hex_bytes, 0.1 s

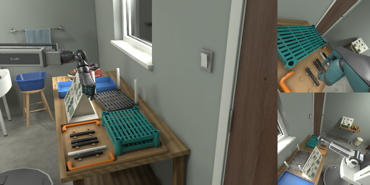R -282 523 1310, -13 99 -1, 55 7 -83, 8, tips 15 29 121, 15 66 122, 6 37 87, -8 31 78, -19 33 70. Base. Camera 738, -1 36 93, 100 2 0

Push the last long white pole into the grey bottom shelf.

73A8E78B07EC82A849EBC800800800800800800800800800800800800800800800800800800
